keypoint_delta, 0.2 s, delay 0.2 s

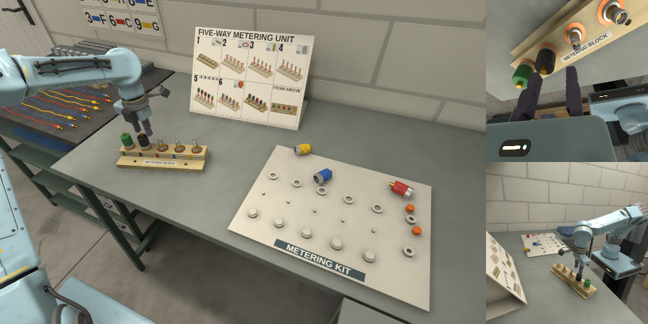R -306 483 631, 2 100 -1, 88 -2 -48, 36. Base. Camera 599, -4 70 71, 100 5 0

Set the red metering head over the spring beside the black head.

R556486491506503463520496514 B500500500
